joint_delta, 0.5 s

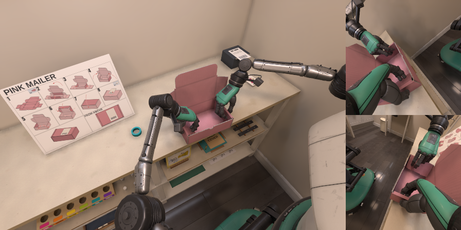R joints 108 55 -99 87 123 -74 -44, 518 -207 51, -29 -8 -95, 23 96 -15, 4, tips 13 45 124, 23 64 124, 5 65 124, -10 44 55, -22 42 51. L joints 84 20 -62 75 90 -84 -53, 561 0 52, 3 9 -100, 20 98 9, 33, tips 15 -30 124, 24 -78 125, 6 -79 125, -10 -40 65, -21 -39 59. Torso joints 150. Base. Camera 226 261 678, 54 -33 -77, -57 -82 -5

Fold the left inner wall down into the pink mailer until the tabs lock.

R498498499494503497500496t506526486i498490497m500491497r500499501l501500500 L412534595485610543397481t501495499i500505500m500502500r500499497l501499496 B500500500
